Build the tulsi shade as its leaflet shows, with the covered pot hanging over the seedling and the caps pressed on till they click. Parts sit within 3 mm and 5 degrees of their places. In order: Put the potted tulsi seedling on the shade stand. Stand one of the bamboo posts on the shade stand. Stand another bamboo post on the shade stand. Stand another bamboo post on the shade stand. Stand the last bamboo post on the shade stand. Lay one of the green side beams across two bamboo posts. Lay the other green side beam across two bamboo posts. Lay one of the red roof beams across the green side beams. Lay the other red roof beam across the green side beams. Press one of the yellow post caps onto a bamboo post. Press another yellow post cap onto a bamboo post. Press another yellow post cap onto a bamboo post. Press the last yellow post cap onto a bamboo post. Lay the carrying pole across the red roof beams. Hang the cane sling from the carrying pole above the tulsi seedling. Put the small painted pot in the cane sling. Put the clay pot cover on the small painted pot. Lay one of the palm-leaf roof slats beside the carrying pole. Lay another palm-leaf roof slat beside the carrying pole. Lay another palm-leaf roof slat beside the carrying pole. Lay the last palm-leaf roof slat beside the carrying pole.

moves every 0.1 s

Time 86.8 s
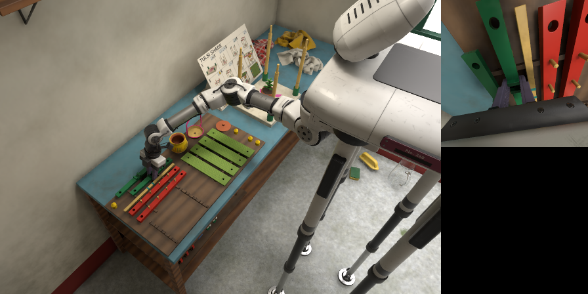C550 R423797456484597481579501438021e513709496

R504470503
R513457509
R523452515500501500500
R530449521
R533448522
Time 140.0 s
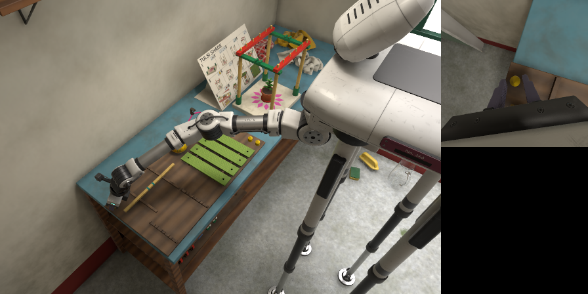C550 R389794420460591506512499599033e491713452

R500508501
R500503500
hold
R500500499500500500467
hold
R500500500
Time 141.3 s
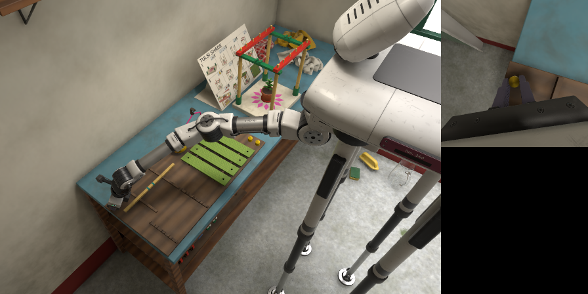C550 R389796420460591506512499599021e491713452

R515465521500502500500
R528468535500502500500
R536471547500503499500
R539474550499503499500
R539475551499504499500
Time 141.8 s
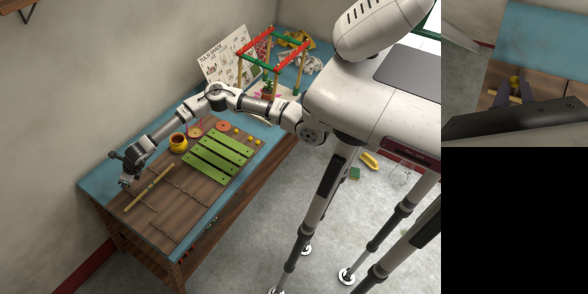C550 R400779435459591508516499599021e500699480

R540475551500504499500
R540474552500504499500
R539474552500503499500
R539474552500503499500
R539475551500503499500e548474534
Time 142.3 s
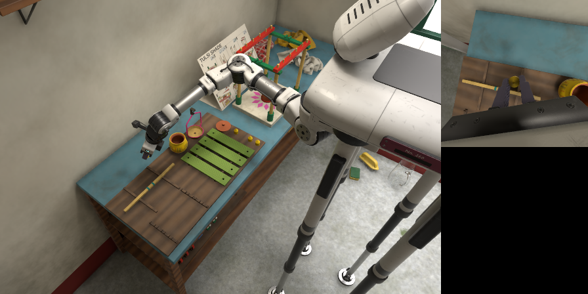C550 R423765465460591510523499597021e521687504

R539474551500504500500
R539474552500504500500
R539474552500504499500
R539475552499503499500
R538474551500503500500
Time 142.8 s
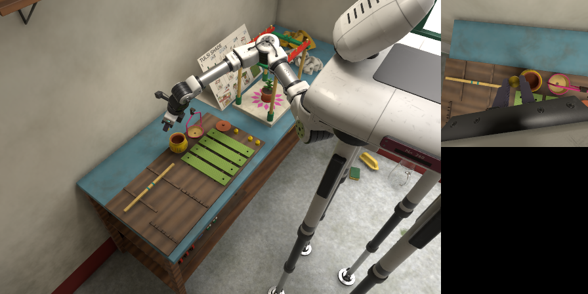C550 R443751492461591512529499596021e548676518

R538474551500504500500
R538474551500504500500
R538475551500503500500
R538475551500503499500
R538475551500504499500
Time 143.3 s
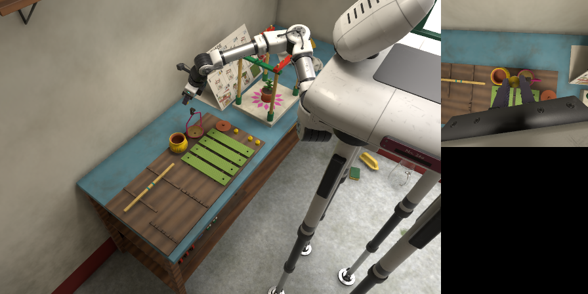C550 R461739516462591514534499594021e575669521

R538474552500504500500
R538475551500503500500
R538475551500503500500
R538475551500504500500
R538475552500504500500
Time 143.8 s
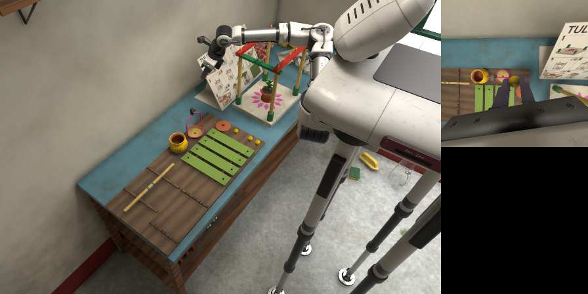C550 R481725543463591516540500592021e595667519

R539475551500504500500
R539474551500503500500
R539475551501504499500
R540476551501506499500
R542478551501508500500
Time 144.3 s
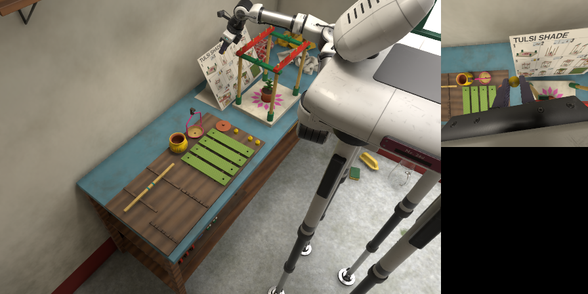C550 R504711573465592519547500588021e604667517

R545481549500510500500
R548484548500513500500
R552488546500517500500
R554491545501520500500
R555492543501522500500
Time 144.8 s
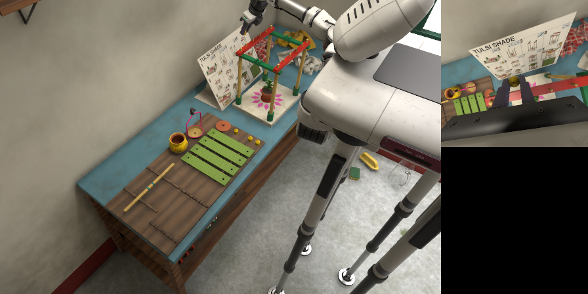C550 R530703598470591527568501573021e608666515

R556493542500523499500
R556494541500522499500
R552495539501521499500
R544499533501518500500
R533504525501514500500
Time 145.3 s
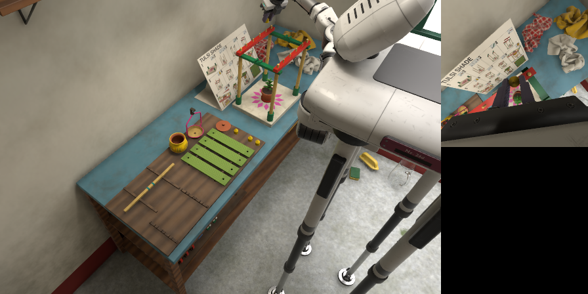C550 R557700618483591536591500542021e605666516

R520510515500508500500
R508513507
R502511502500501499500
R501506500
R500502500
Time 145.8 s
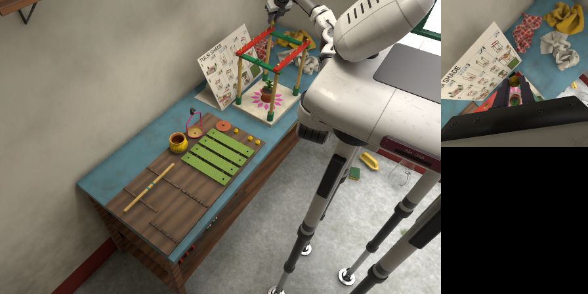C550 R563705622486592538594500535021e605668517

hold
hold
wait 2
R500501500
R499502500
R499503499
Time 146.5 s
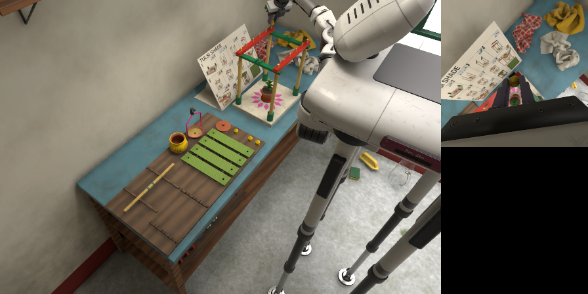C550 R563706622486592538594500535021e604668517

R500503499
R501504500
R500504500
R500505500
R500505500
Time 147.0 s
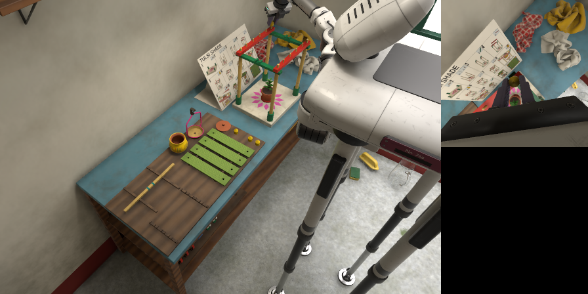C550 R563708622486592538594500535021e605669517

R500505500
R500504500
R500504500
R500505500
R500505500
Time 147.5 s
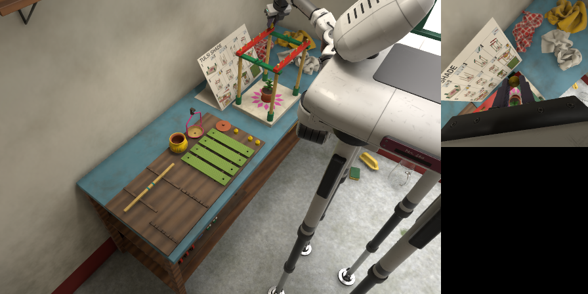C550 R563710622486592538594500535021e606670517

R501504500
R501504500
hold
hold
R500501501500500500500
hold
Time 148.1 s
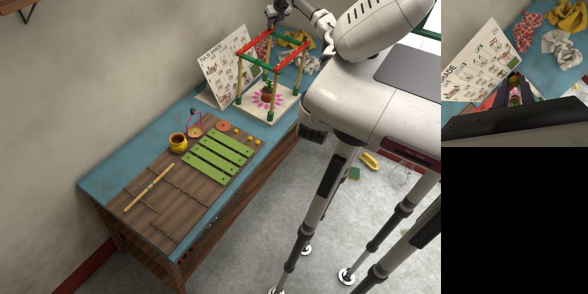C550 R563711622486591538594500535021e607670517

hold
hold
R500500500
hold
hold
hold
R500500500500500500519
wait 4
